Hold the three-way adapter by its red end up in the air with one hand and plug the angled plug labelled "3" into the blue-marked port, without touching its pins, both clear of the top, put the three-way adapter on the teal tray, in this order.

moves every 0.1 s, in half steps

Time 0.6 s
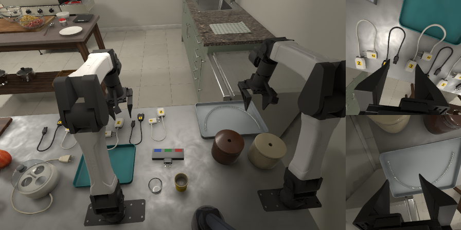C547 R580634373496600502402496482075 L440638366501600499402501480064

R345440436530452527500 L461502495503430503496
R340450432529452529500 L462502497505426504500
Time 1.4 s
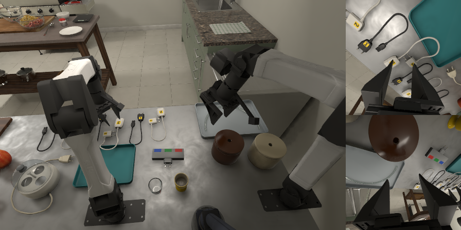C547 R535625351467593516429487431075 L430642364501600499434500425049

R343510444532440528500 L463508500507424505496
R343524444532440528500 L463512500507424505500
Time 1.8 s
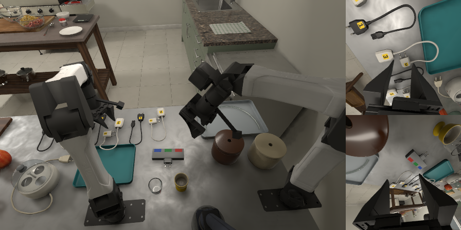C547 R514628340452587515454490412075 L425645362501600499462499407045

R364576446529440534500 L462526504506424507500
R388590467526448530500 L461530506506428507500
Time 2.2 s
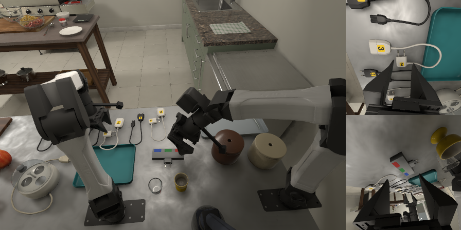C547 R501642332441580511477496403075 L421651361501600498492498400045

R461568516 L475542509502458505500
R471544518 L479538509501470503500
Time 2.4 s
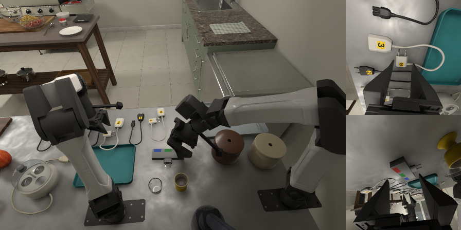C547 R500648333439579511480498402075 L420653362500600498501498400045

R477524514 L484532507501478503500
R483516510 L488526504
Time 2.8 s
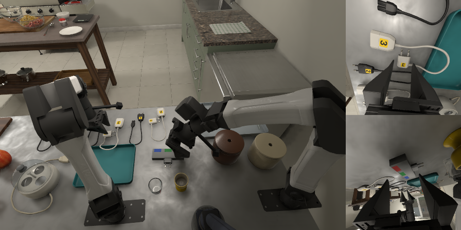C547 R497648335435575512482500402075 L419655363500600500507500400045

R499518502499498502500
R502518501
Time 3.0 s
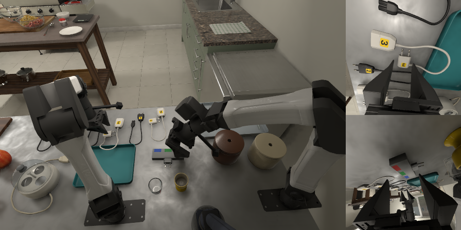C547 R497648335435575512482500402075 L419655363500600500507500400045

hold
R495512502504498506500 L493514495498492504500
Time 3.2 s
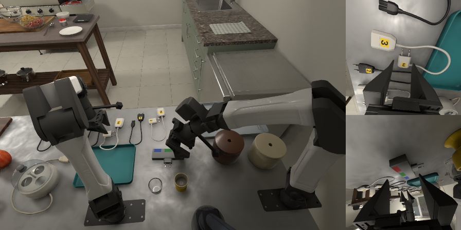C547 R497648335435575512482500402075 L419655363500600500507500400045

R483506504514498514500 L493512497504488512500
R480522502517498516500 L492526494505486515500
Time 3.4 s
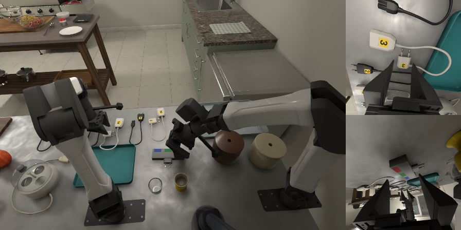C547 R497650335434574513482501402075 L419657363499600499509500400045

R482548501514498512500 L492542492503488514500
R484556502511498509500 L490542498504490510500
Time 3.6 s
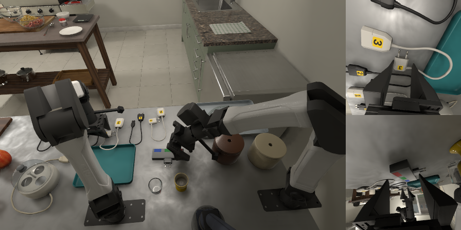C547 R496653334432572515482503402075 L419660361497600498512498401045

R483558504 L489538506
R488556504 L493532506
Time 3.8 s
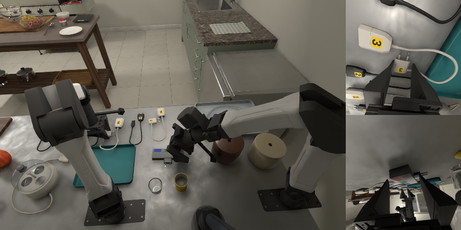C547 R495657334431571515482504402075 L419662361496600500513500401045

R492542503 L496526505
R492526503
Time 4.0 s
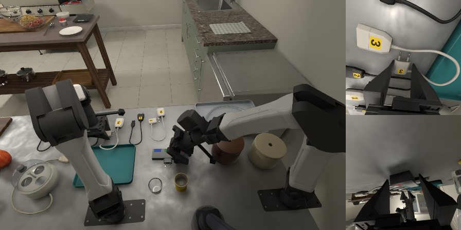C547 R495659334431570516482505402075 L419663361495600500513501401045

hold
hold
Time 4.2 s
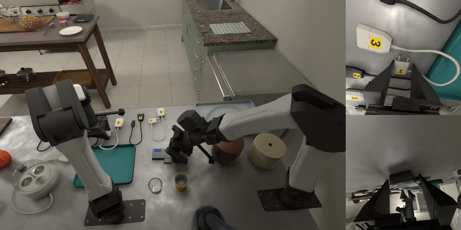C547 R494659335430569516482505402075 L419663361495600500513501401045

hold
hold
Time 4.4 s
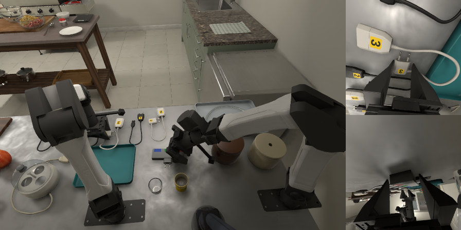C547 R494659335430569516482505402075 L419663361495600500513501401045

hold
R504516495
R502508484500500500500
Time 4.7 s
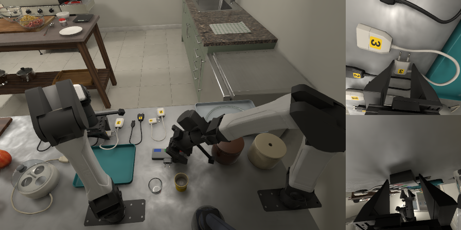C547 R494659335430569516482505402075 L419663361495600500513501401045

R503498473501502503493
R504496465
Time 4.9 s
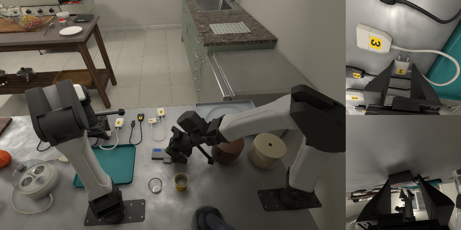C547 R493659334429568517482506402068 L419663361495600500513501401045

R506496464
R506498470499502502500
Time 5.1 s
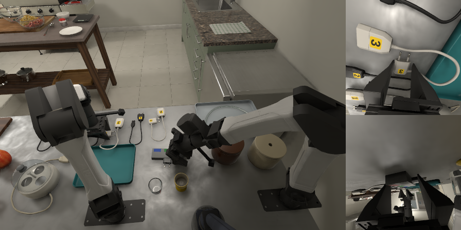C547 R494658331429568517482506402068 L419663361495600500513501401045

hold
hold
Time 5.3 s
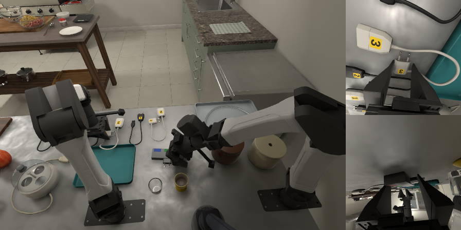C547 R494658331429568518482506402068 L419663361495600500513501401045

R505500489497502501460 L497516503500498504460
R505500489497500501460 L497516503500498504460
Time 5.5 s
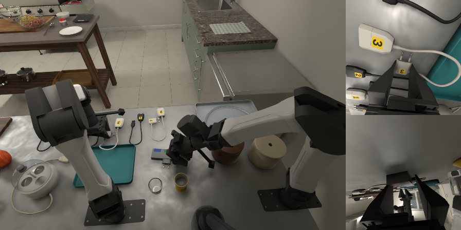C547 R494658331429568518481506402047 L418663362495600501513502401035

R505500489498500499460 L498516499498498504465
R506500492500500500490
R506500492500500500490
R506498492500500500490
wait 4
R491470501498502504500 L496470505506502500500
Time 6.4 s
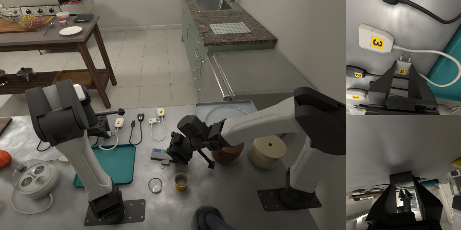C547 R494658330429568518481506402044 L418663362495600501513502401034

R478438511498504510500 L493424512517504501500
R472400515498504516500 L496372516529508499500
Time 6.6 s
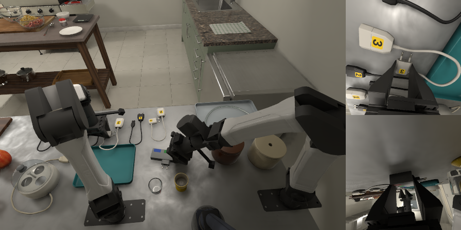C547 R494658331429568518481505402044 L418661362495600502513502401034

R467360517497504527500 L502322520540510497500
R463326522498502542500 L511292520552512495500
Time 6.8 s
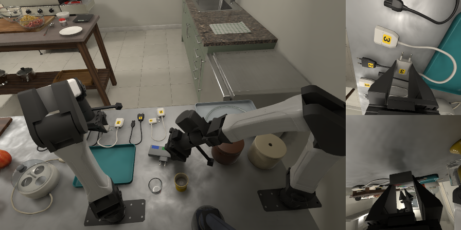C547 R491650332426565518480504402044 L417649364494599512511513401034

R465314522497500555500 L525286508553514492500
R479328519495498560500 L541296495552518485500
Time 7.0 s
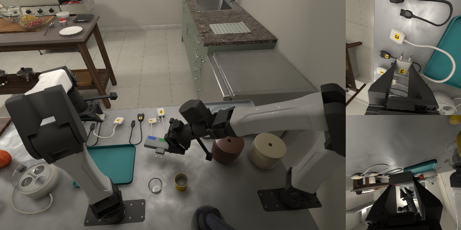C547 R490638334420556519478502402044 L418633366494596527509527404034

R491346511492494562500 L553304487551522480500
R497352503493488569500 L564304487555526477500
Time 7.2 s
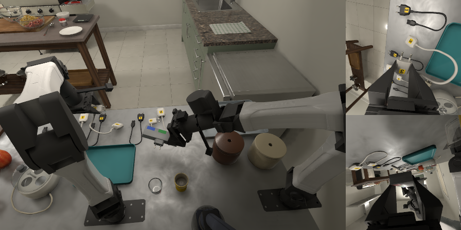C547 R490628336413546519478498403044 L420620366498592539506539408034

R506354496496484572500 L576304490562532476500
R515352491501480576500 L589300494573538474500
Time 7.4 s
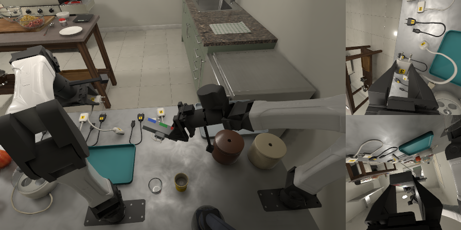C547 R492621337407534517480494402044 L424607366504586551503551414034

R522344488508476579500 L601302496581544473500
R535340478516472582500 L627320492584550465500
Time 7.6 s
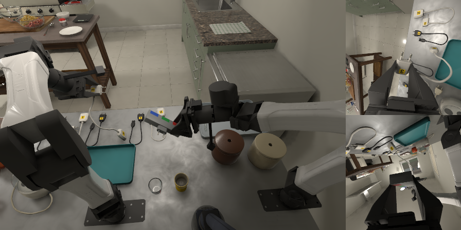C547 R494614337403520514484492402044 L430595365514576564499564423034

R550342467525468582500 L652338489584556459500
R569350448533464578500 L671356484585564457500
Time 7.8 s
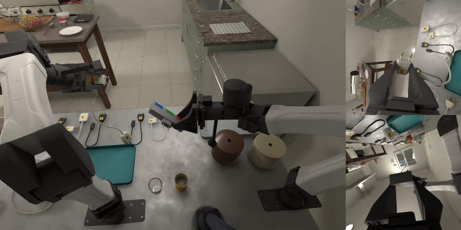C547 R498606337401503510489493401044 L439584364526561575496578437034

R583362430540462575500 L685380477581568456500
R594378413547462569500 L693394472578572457500
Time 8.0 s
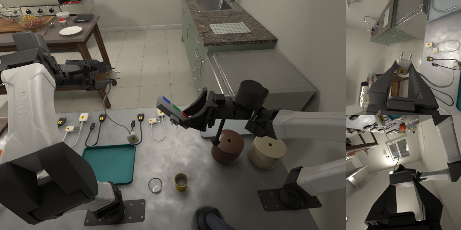C547 R503599334401489504496499400044 L453578362544545578496587451034

R601396401552462563500 L695402468580572459500
R600416405552464552500 L693406463581570462500
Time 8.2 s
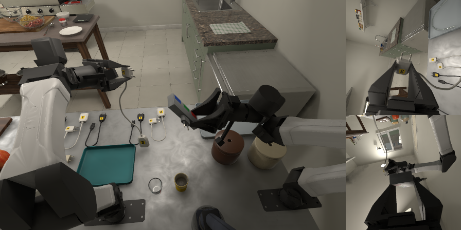C547 R510594328403477496502508400044 L467575360560529574497594465034

R593434415550470542500 L689412457582568463500
R577450430543476533500 L682418447582568463500
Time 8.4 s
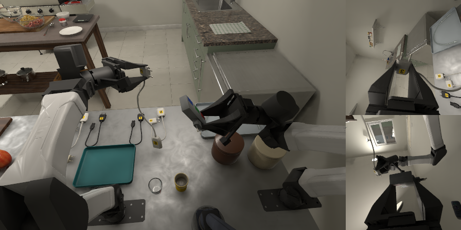C547 R516591324406469488507519402044 L482573357574513566501598479034

R559464440536480523500 L675428434581568462500
R541474452527484518500 L657434407582572463500
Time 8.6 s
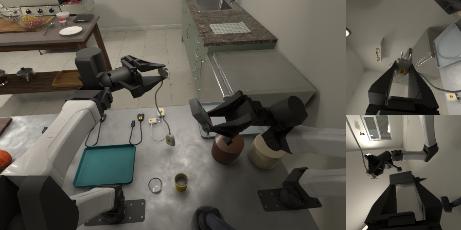C547 R520590320408466482510525404044 L496570353585498553506600494034

L637446383581576466500
R519484475 L603460371577570471500
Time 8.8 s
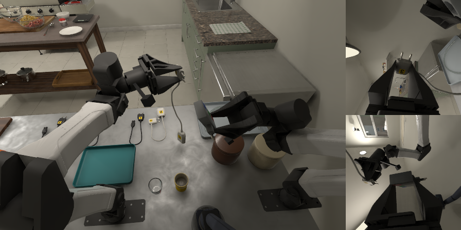C547 R521588318409465478511530405044 L507569347592485535514599506034

L571466369571560475500
L544472384560548479500
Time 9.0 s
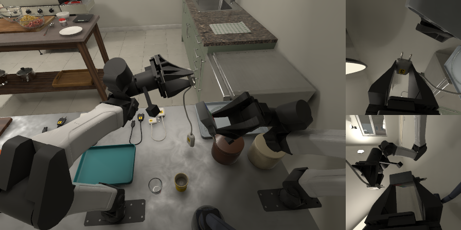C547 R522588318410464477512531406044 L513567338595476519521596518034

L524480404547536485500
L513490432532524490500
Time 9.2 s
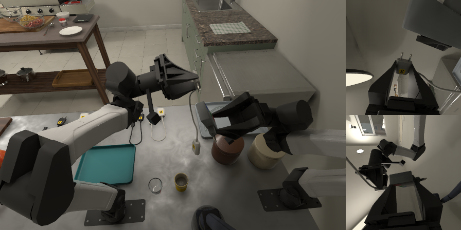C547 R522588317410464476512531406044 L515565332595470508527593527034

L506498453520516493500
hold
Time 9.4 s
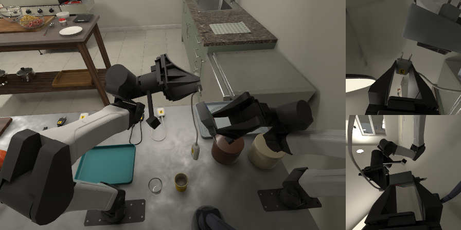C547 R522588317410464476512531406044 L515564329595468504529591531034

hold
hold
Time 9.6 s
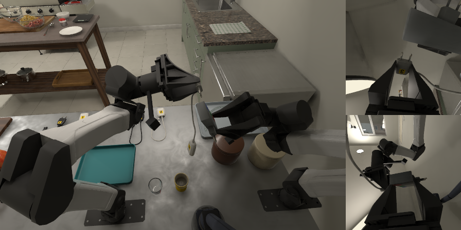C547 R522588317410464476512531406044 L515564328595468503530590532034

hold
hold
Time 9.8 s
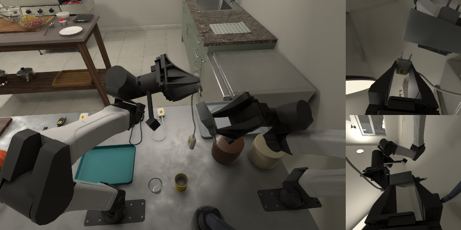C547 R522588317410464476512531406044 L515564328595467502530590533034

L500506485502494490500
L495502476505486483500
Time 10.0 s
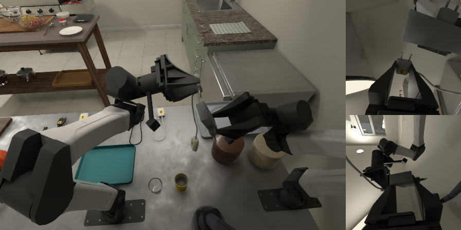C547 R522588317410464476512531406044 L515565328594467503530590532034

L493502469505482478500
L491494464507480477500
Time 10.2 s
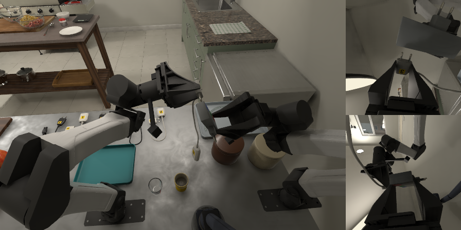C547 R522588317410464476512531406044 L515567325593465506532590531034

L495490465508482480500
L501498470503486486500
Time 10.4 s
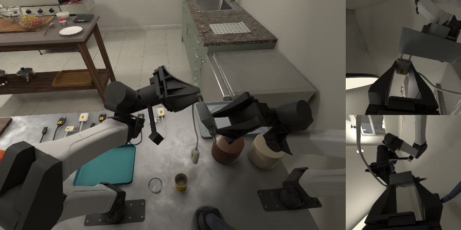C547 R522588317410464476512531406044 L515567322592461508535588533034

L505504478
L505506483
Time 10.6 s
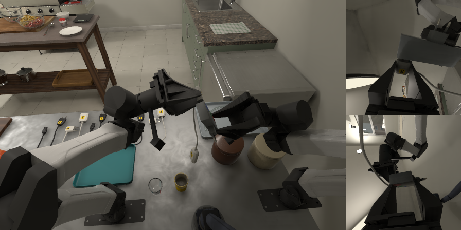C547 R522588317410464476512531406044 L515567320591459508536587534034

L504504491
L503502497
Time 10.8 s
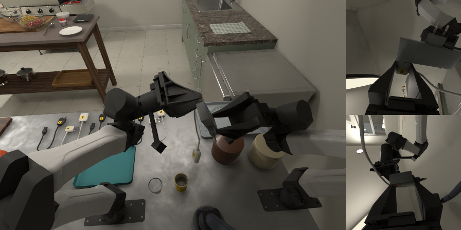C547 R522588317410464476512531406044 L515567319591459509536587535034

hold
hold
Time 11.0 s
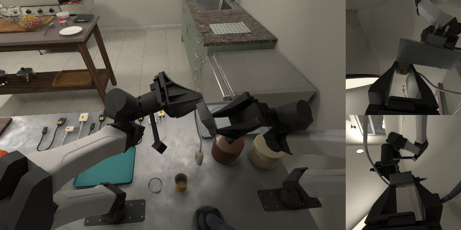C547 R522588317410464476512531406044 L516567319591459510536587535034

hold
hold
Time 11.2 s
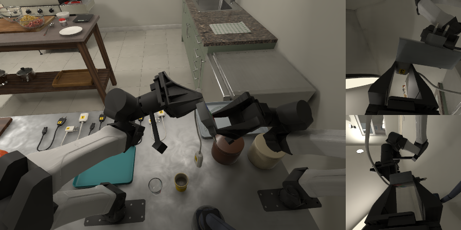C547 R522588317410464476512531406044 L516567319591459510536587535034

L500500500
R507496494
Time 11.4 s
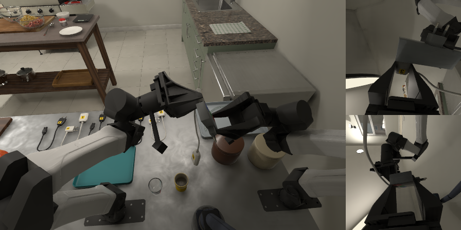C547 R522588317410464476512531406044 L516567319591459510536587535034

R507490494502498505500 L501496498497498497500
R508486492 L501490498493500495500
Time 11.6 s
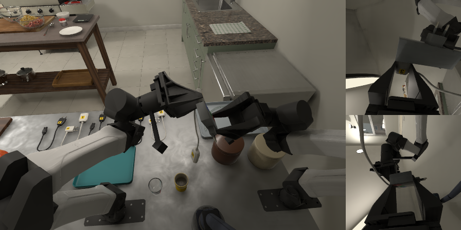C547 R522588317410464476512531406044 L516567319591459510536587535034

R508482492501498507500 L501488498
L501488498492500494500
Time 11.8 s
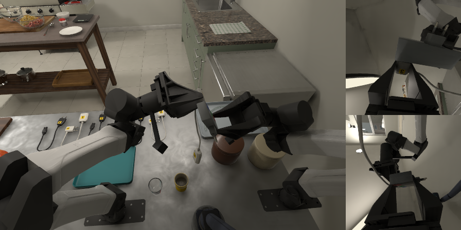C547 R522587317410463476513531406044 L516567319590459510536587534034

R507484494
R506486496
